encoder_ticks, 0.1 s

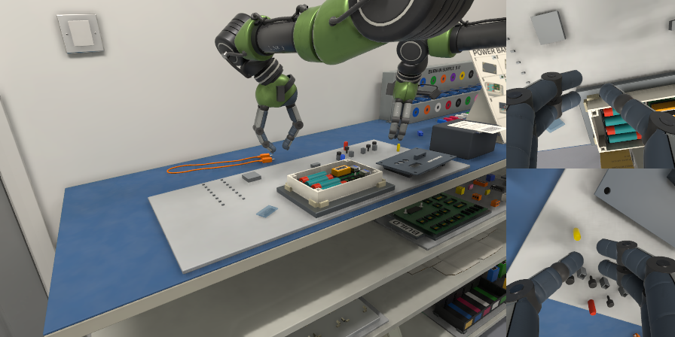R joints -12 -5 92 -25 -68 -112, 462 -156 63, -3 19 -98, -67 72 16, 13, tips 0 -16 146, 12 14 147, -12 14 147. L joints 9 6 86 37 -107 71, 476 217 104, 0 0 -100, -29 -96 0, 17, tips 0 18 146, 12 -16 147, -12 -17 146. Torso joints 803. Base. Camera -104 566 308, 84 -41 -36, -46 -89 -7
1910,1993,3097,1761,1275,768,13,0,-16,146,12,14,147,-12,14,147,2148,2114,3026,2474,826,2853,17,0,18,146,12,-16,147,-12,-17,146,803,0,0,2048

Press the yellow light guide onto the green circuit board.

1934,1999,3082,1762,1281,772,13,0,-15,146,12,14,147,-12,14,147,2148,2113,3026,2474,826,2853,17,0,18,146,12,-17,147,-12,-17,147,803,0,0,2048
